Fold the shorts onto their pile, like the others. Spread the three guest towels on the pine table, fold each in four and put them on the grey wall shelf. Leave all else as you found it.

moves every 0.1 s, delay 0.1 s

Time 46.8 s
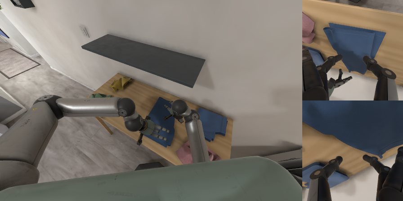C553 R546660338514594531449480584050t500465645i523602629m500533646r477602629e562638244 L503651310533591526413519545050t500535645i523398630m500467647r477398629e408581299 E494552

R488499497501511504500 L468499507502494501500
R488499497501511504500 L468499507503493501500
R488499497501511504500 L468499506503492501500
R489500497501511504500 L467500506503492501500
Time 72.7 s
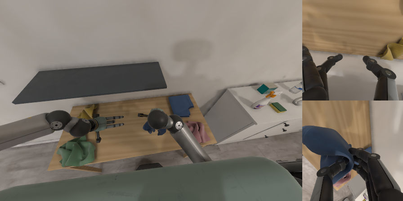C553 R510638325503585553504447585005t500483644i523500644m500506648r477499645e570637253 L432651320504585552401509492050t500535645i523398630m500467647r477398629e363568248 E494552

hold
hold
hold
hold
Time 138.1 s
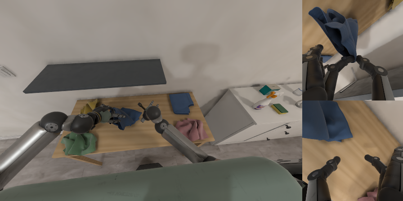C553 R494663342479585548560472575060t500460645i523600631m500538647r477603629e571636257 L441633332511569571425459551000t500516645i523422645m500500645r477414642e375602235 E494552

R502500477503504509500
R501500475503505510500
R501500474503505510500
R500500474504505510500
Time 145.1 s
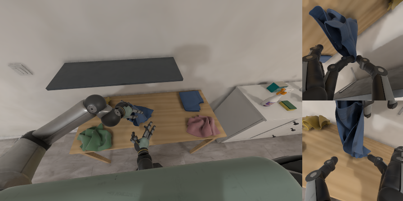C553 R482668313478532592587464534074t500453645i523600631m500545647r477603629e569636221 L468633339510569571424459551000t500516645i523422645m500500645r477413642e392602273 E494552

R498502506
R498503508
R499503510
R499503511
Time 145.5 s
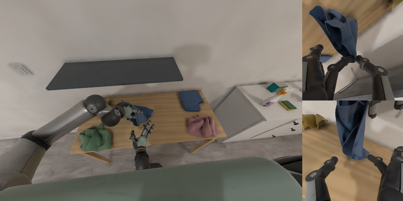C553 R480669316480531593587461531074t500453645i523600631m500545647r477603629e564637223 L468633339510569571424459551000t500516645i523422645m500500645r477413642e392602273 E494552

R498503512
R498504512
R499504513
R499504513
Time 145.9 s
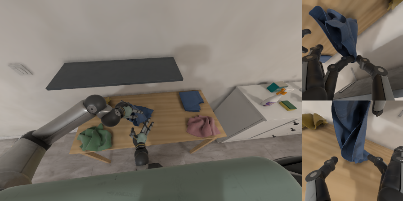C553 R479671322480531593587461531074t500453645i523600631m500545647r477603629e562637226 L468633339510569571424459551000t500516645i523422645m500500645r477413642e392602273 E494552

R499503511
R500502508
R500501506
hold
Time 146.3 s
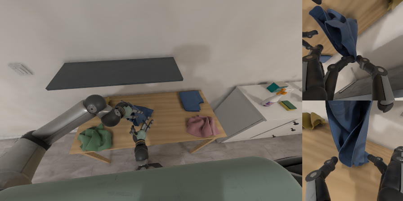C553 R479672327480531593587461531074t500453645i523600631m500545647r477603629e560638229 L468633339510569571424459551000t500516645i523422645m500500645r477413642e392602273 E494552

hold
hold
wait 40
Rt500501500i500503498m500499500
Rt500504500m500496500
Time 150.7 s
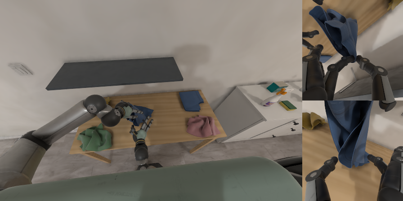C553 R479673327480531593587461531074t500453645i523600631m500545647r477603629e560638230 L468633339510569571424459551000t500516645i523422645m500500645r477413642e392602273 E494552

Rt500505500m500495500
Rm500495500
Rt500505500m500495500
Rt500505500m500495500
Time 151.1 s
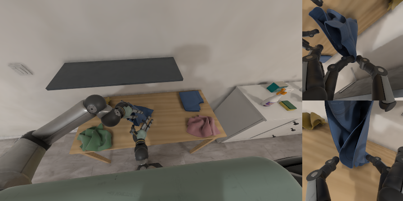C553 R479673327480531593587461531065t500457645i523602629m500540647r477603629e560638230 L468633339510569571424459551000t500516645i523422645m500500645r477413642e392602273 E494552

Rt500505500m500495500
Rt500505500m500495500
Rt500505500m500495500
Rt500505500m500495500
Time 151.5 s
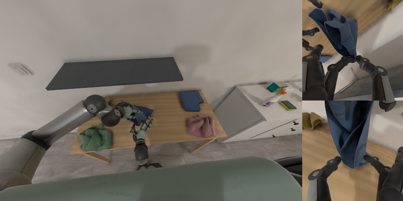C553 R479673327480531593587461531056t500461645i523603629m500536647r477603629e560638230 L468633339510569571424459551000t500516645i523422645m500500645r477413642e392602273 E494552

Rt500505500m500495500
Rt500505500m500495500
Rt500505500m500495500
Rt500505500m500495500
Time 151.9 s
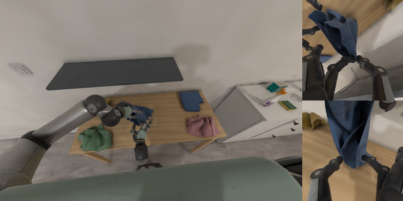C553 R479673327480531593587461531044t500467645i523603629m500529647r477603629e560638230 L468633339510569571424459551000t500516645i523422645m500500645r477413642e392602273 E494552

Rt500505500m500495500
Rt500505500m500495500
Rt500505500m500495500
Rt500505500m500495500
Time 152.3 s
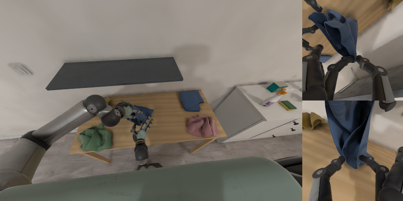C553 R479673327480531593587461531033t500472645i523603629m500524647r477603629e560638230 L468633339510569571424459551000t500516645i523422645m500500645r477413642e392602273 E494552

Rt500505500m500495500
Rt500505500m500495500
Rt500505500m500495500
Rt500505500m500495500
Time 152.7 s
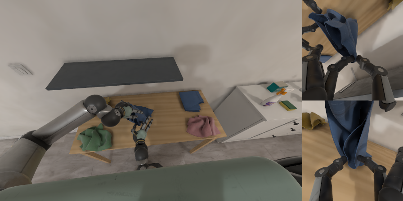C553 R479673327480531593587461531022t500478645i523603629m500518647r477603629e560638230 L468633339510569571424459551000t500516645i523422645m500500645r477413642e392602273 E494552

Rt500505500m500495500
Rt500505500m500495500
Rt500505500m500495500
Rt500505500m500495500
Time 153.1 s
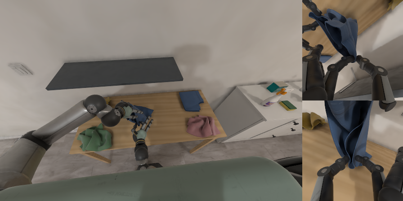C553 R479673327480531593587461531012t500483645i523603629m500513647r477603629e560638230 L468633339510569571424459551000t500516645i523422645m500500645r477413642e392602273 E494552

Rt500505500m500494500
Rt500505500m500494500
Rt500505500m500494500
Rt500505500m500494500
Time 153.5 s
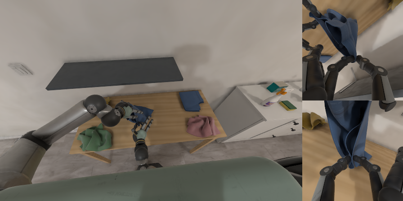C553 R479673327480531593587461531002t500488645i523603629m500507647r477603629e560638230 L468633339510569571424459551000t500516645i523422645m500500645r477413642e392602273 E494552

Rt500506500m500493499
Rt500507499
Rt500510496i500499501m500485493
Rt500520490i500494505m500470483r500497503
Rt500528483m500458470r500493506
Rt500529482i500494505m500457469r500492506
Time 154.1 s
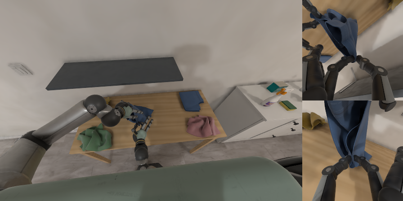C553 R479673327480531593587461531000t500489646i523600632m500507649r477601630e560638230 L468633339510569571424459551000t500516645i523422645m500500645r477413642e392602273 E494552

Ri500494505r500493506
Ri500494505r500494505
Ri500493505r500493504
Ri500494504
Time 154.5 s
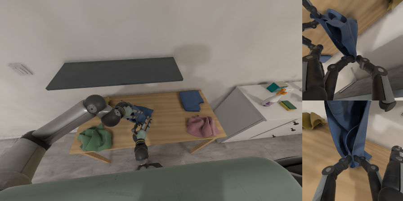C553 R479673327480531593587461531000t500490646i523593637m500506648r477593637e560638230 L468633339510569571424459551000t500516645i523422645m500500645r477413642e392602273 E494552

Ri500497502r500497502
Ri500496502
Ri500496502
hold
Ri500496502
Ri500496502
Ri500496502
Ri500496502
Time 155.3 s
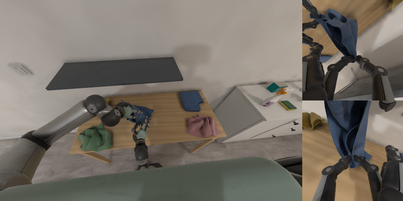C553 R479673327480531593587461531000t500490646i523582643m500506648r477586642e560638230 L468633339510569571424459551000t500516645i523422645m500500645r477413642e392602273 E494552

R502499499
R504497500500500499500i500497501
R507495500499499498500 L500497498500501501500e497494504
R510492501498497496500 L500496498500502502500e495488507
R514489502497496495500e519500507 L500496498501502503500e494485508
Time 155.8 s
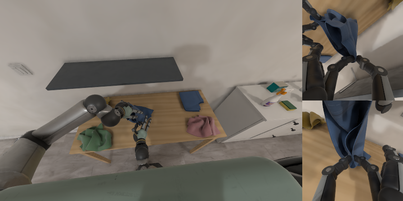C553 R480672328480532593586460532000t500490646i523578645m500506648r477586642e561638230 L468633339510569571425459551000t500516645i523422645m500500645r477413642e391601273 E494552

R517486503497496494500e522500508 L500495498501503503500e494484509
R519485503497495492500 L499494497500503503500e494483510
R518484504496494492500 L498494497500503504500e494483510
R517483504496495493500 L498494497500503504500e495483509
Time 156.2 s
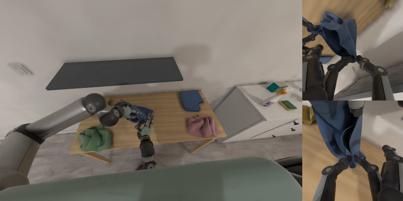C553 R485667329478537590580454538000t500490646i523578645m500506648r477586642e570638232 L467631339510569571428455553000t500516645i523422645m500500645r477413642e389594277 E494552

R517482504497495492500 L499494497500503503500e495483508
R517482504497494492500 L499494497500503503500e495483508
R516482504496494492500 L499494497501504504500e496483507
R515482504496494492500 L499494497501504505500e497483508
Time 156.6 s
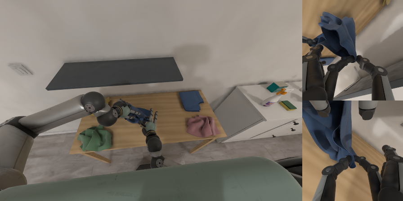C553 R494660331475546585569447549000t500490646i523578645m500506648r477586642e579637235 L466629338510570571434451557000t500516645i523422645m500500645r477413642e387587280 E494552

R514482504498494492500 L499494497500505505500e498483507
R513481505499493491500 L500494497501506506500e498483507
R513480506499493491500 L500494496501506506500e499483507
R513480507498492491500 L500493496501506506500e499482507
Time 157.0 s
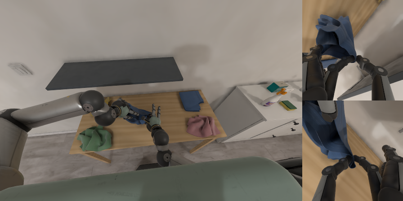C553 R500652333473553581556440557000t500490646i523578645m500506648r477586642e584636240 L465627337510569571443446561000t500516645i523422645m500500645r477413642e385579283 E494552

R513480507498492491500 L499493497501506506500e500481505
R512479506499492491500 L500494497501506506500e500482505
R511478505499492491500 L500494496501506506500e501483505
R511478505498493491500 L500493496501505506500e502484507
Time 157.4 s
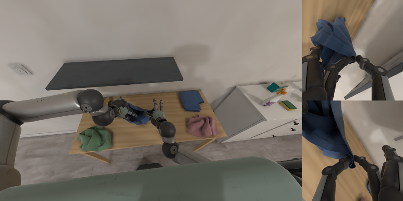C553 R504644336472557577542436564000t500490646i523578645m500506648r477586642e588634247 L465625336510569571452441565000t500516645i523422645m500500645r477413642e385571286 E494552

R511478504498493491500 L499493496501506507500e502486505
R509478503499492491500e510486547 L500494496500506506500e500487503
R507480501500493492500e523470568 L500494497500505504500e497489500
R508482501500495494500e531458570 L500494498501504503500e494491496
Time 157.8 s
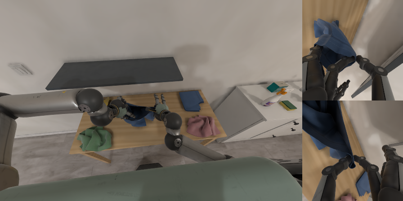C553 R509634339471563572523432569000t500490646i523578645m500506648r477587642e591631261 L465622335510570571466436568000t500516645i523422645m500500645r477413642e385564288 E494552

R510482501500496494500e529459552 L500495497501504502500e491493493
R510480499500495493500e522470529 L500494496500505501500e489493491
R508478497500495493500e514482514 L500493495500505501500e489492490
R507479498501496495500e507490508 L499493496501504501500e490492491
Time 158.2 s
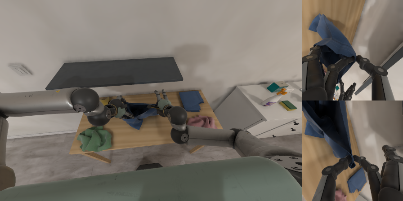C553 R513626339472565570510429570000t500490646i523578645m500506648r477587642e603614284 L465620334513570571472434570000t500516645i523422645m500500645r477413642e382561286 E494552

R505482499501496496500 L498494497500504501500e490492491
R504488499500497496500 L497496498500503501500e492493492
R504492500 Le494494494
L498498498500500501500
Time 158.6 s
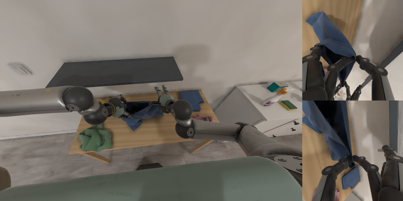C553 R514618339472567569500428570000t500490646i523578645m500506648r477587642e605609288 L465617333517569570477434571000t500516645i523423645m500500645r477413642e380556284 E494552

hold
L497499498
hold
hold
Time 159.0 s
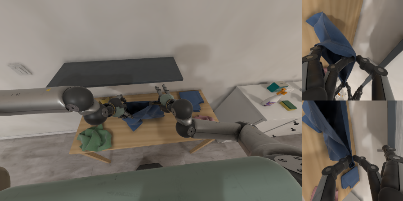C553 R515618339472567569500428570000t500490646i523578645m500506648r477587642e605609288 L465618333517570570478433571000t500516645i523423646m500500645r477413642e380555284 E494552

R502500499
hold
hold
hold
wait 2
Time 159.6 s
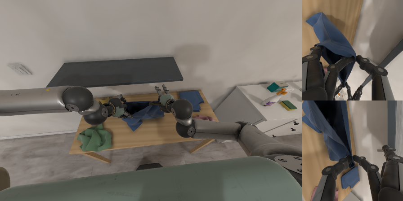C553 R515618339472567569500428570000t500490646i523578645m500506648r477587642e605609288 L465618333517570570478434571000t500516645i523423646m500500645r477413642e380555284 E494552

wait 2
L498500498
R502500499499501499500 L498500498498500501500
R502500498498501499500 L499500498497500501500
R501500498497500499500 L499500498496499501500e504490504
R500501498497500499500 L500500498495499502500e507485507
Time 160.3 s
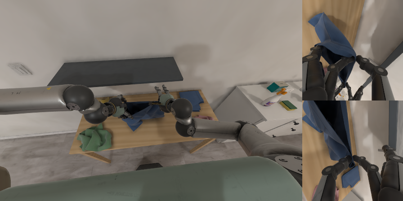C553 R515618339473569567499430571000t500490646i523578645m500506648r477587642e605609289 L465618333516572568479436574000t500516645i523423646m500500645r477413642e381555285 E494552

R500501498497501498500e494501503 L501500498495500502500e507485507
R500502497496501498500 L501500497495500501500
L501501497495499501500e506489504
R499499498498500500500m500458470 L501499499497499501500e506485504
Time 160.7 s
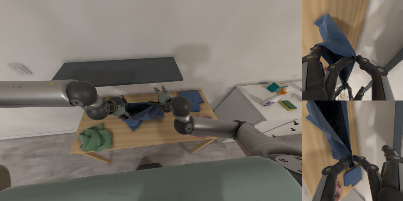C553 R514619338475573564497434575000t500490646i523578645m500506648r477587642e603609290 L466619332515577562479441578000t500516645i523423646m500500645r477413642e383549287 E494552

R499500498498500500500 L501499499498500501500e503491502
Le501497501
hold
R500500498 L500500498
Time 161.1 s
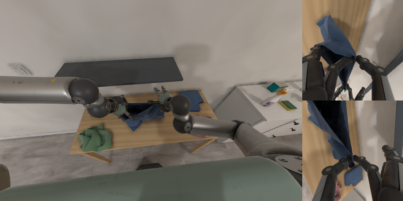C553 R514619338475574562497435576000t500490646i523578645m500506648r477587642e602610290 L466619332514579560480443580000t500516645i523423646m500500645r477413642e385545289 E494552

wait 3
L500499498
L499499498
R499499498
hold
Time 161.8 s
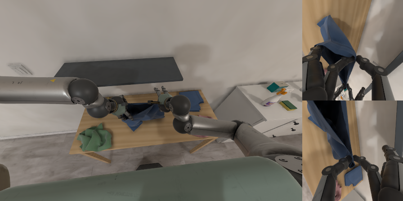C553 R514619338475574562497435576000t500490646i523578645m500506648r477587642e602610290 L466619332514579560480443580000t500516645i523423646m500500645r477413642e385545289 E494552

hold
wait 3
R501496499 L500497498
R501490499e499490503 L500491498e500490500
R500482498e499481502 L500482499e500482500
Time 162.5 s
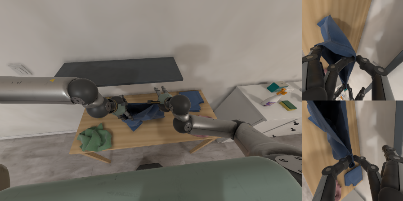C553 R514619338475574562497435576000t500490646i523578645m500506648r477587642e602610290 L466619332514579560480443580000t500516645i523423646m500500645r477413642e385545289 E494552

R500476498e498478501 L501476499e500478500
R500473498e498478502 L501472498e500476500
R500474498e498479502 L500473498e500477499
R500477498e498481501 L500478499e499479499
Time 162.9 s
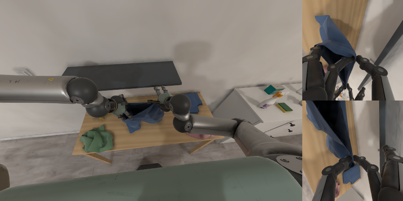C553 R514618338475574562497435576000t500490646i523578645m500506648r477587642e602610292 L466617332514579560480443580000t500516645i523423646m500500645r477413642e385545289 E494552

R500480499e498482499 L500481499e499482500
R501485499e499484496 L500485499e499485500
R501492498e499490496 L500492498
Re499498498 L500497498
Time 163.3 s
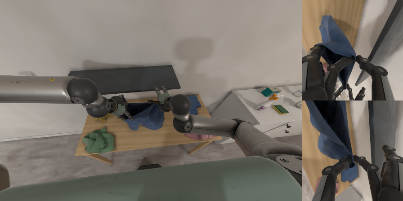C553 R514619338475574562497435576000t500490646i523578645m500506648r477587642e602610291 L466619332514579560480443580000t500516645i523423646m500500645r477413642e385545289 E494552

hold
hold
R500498499
hold
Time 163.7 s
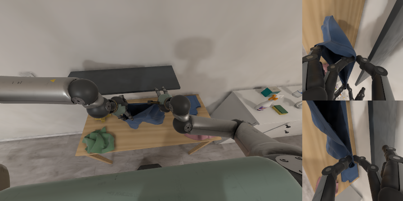C553 R514619338475574562497435576000t500490646i523578645m500506648r477587642e602609291 L466619332514579560480443580000t500516645i523423646m500500645r477413642e385545289 E494552

hold
B499500500
B491500500
B476500500
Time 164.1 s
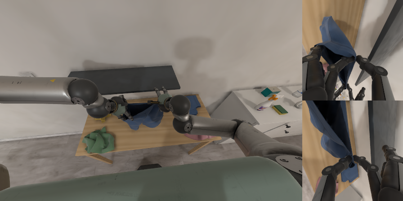C553 R514619338475574562497435576000t500490646i523578645m500506648r477587642e602609291 L466619332514579560480443580000t500516645i523423646m500500645r477413642e385545289 E494552

B461500499
B452499499
B451499499
B456500500
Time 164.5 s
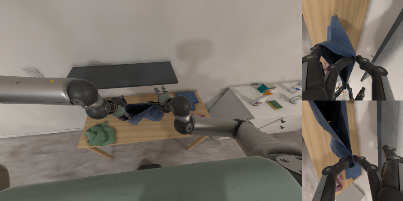C553 R514619337475574562497435576000t500490646i523578645m500506648r477587642e603608293 L466619331514579560480443579000t500516645i523423646m500500645r477413642e385544291 E494552

B469500500
B486500500
hold
hold
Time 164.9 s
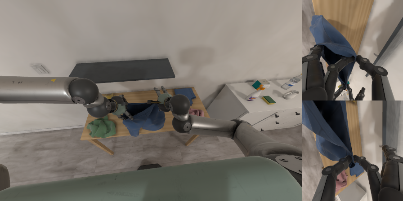C552 R514619339475574563497435576000t500490646i523578645m500506648r477587642e601610294 L466619334514578561480442579000t500516645i523423646m500500645r477413642e385545292 E494552

hold
hold
hold
hold
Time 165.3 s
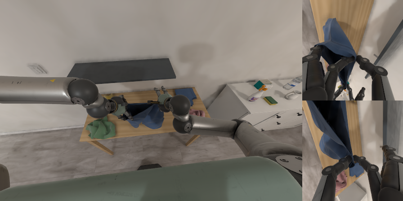C553 R514619337475574562497435576000t500490646i523578645m500506648r477587642e602609290 L466619331514579560480443580000t500516645i523423646m500500645r477413642e385545288 E494552

hold
hold
hold
hold
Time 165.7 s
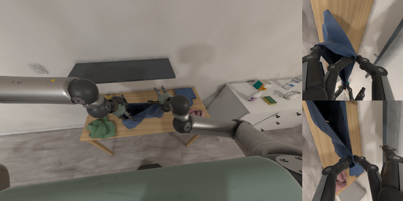C553 R514619338475574562497435576000t500490646i523578645m500506648r477587642e602609291 L466619332514579560480443580000t500516645i523423646m500500645r477413642e385545289 E494552

hold
hold
hold
hold
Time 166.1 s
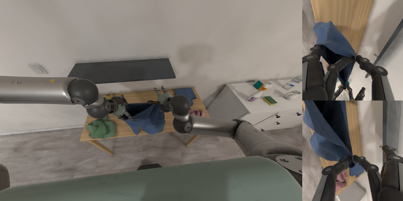C553 R514619338475574562497435576000t500490646i523578645m500506648r477587642e602609291 L466619332514579560480443580000t500516645i523423646m500500645r477413642e385545289 E494552

R500500499 L500500499
R500502497 L500502497
R501505493 L501505494
R501509489 L502509490
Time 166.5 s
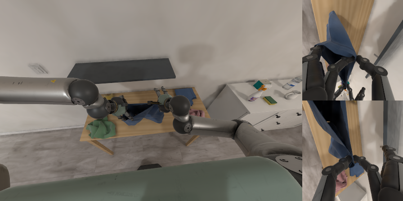C553 R514620337475574562497435576000t500490646i523578645m500506648r477587642e602609291 L466620331514579560480443580000t500516645i523423646m500500645r477413642e385545289 E494552

R502513487 L502512487
R502516486 L501515486
R502518486 L501518486
R501519486 L501519486
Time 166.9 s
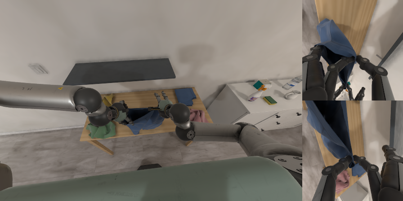C553 R514627333475574562497435576000t500490646i523578645m500506648r477587642e606610287 L467627327514579560480443580000t500516645i523423646m500500645r477413642e386549290 E494552

R501520487 L501520487
R501521488 L501520488499500500500
R501521488499500499500 L501521489
R501521489t500528483 L501521490e500515497
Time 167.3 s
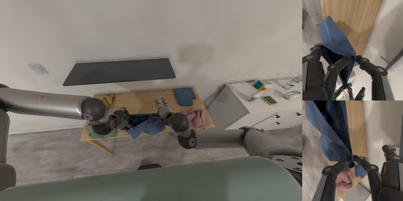C553 R515636328475574562497435576000t500490646i523578645m500506648r477587642e609610283 L467636322514579559480444580000t500516645i523423646m500500645r477413642e387556291 E494552

R501521489 L501521490499500500500e499514496
R501521489499500500500 L502521491e497517493
R500521490e490524468 L502521491499500500500e494519491
R499522490499500500500e486533451 L501522491e493519489
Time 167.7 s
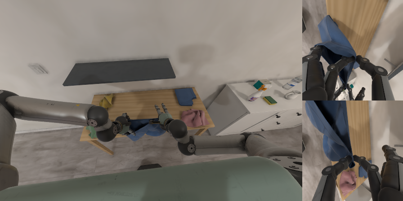C553 R515646324475575561497437577000t500490646i523578645m500506648r477587642e610613277 L468646318513580558480444581000t500516645i523423646m500500645r477413642e386564289 E494552

R499522491e487532438 L500522492499500500500
R501520493500500499500e491521443 L501519493
R501517495500500499500e495510460 L501516495
R501514497e498505476 L501513497
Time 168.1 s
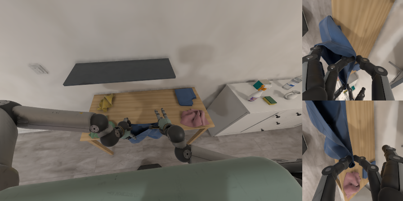C553 R516656322476577560496438578000t500490646i523578645m500506648r477587642e606625255 L468656316513581558480445581000t500516645i523423646m500500645r477413642e384571286 E494552

R501510498 L501509498
L501504499
R500500498
hold
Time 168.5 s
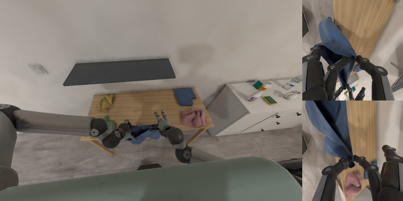C553 R516660321476577560496438578000t500490646i523578645m500506648r477587642e606626247 L468659315513581558480445581000t500516645i523423646m500500645r477413642e383573283 E494552

hold
hold
hold
hold
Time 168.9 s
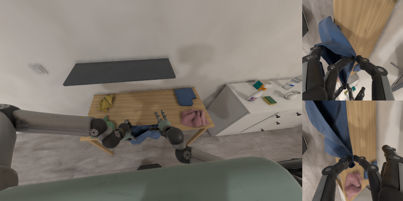C553 R516660321476576560496438578000t500490646i523578645m500506648r477587642e606626248 L468659315513581558480445581000t500516645i523423646m500500645r477413642e383573283 E494552

hold
hold
hold
hold
